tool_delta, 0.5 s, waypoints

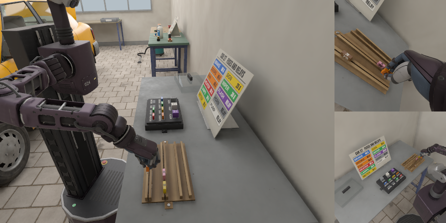R -68 432 416, 0 100 0, 100 0 4, 4, tips 12 30 104, 20 47 106, 5 47 105, -8 33 50, -18 33 45. Base. Camera 526, -1 51 86, 100 2 0

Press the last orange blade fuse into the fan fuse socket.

R622504485500500500496t502513496i499493497m500494496r500501498l500501499
